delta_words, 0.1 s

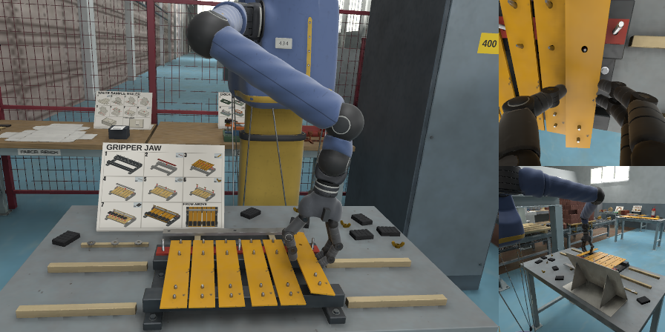R 177 513 888, -15 99 -2, 98 15 11, 52, tips 0 -38 176, 15 36 178, -15 36 178. Base. Camera 607, 1 30 95, 100 -5 0

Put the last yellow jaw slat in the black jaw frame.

R down 2 near 1 tipleft 1 close 15t500520494i500484496m500484496 B500500500
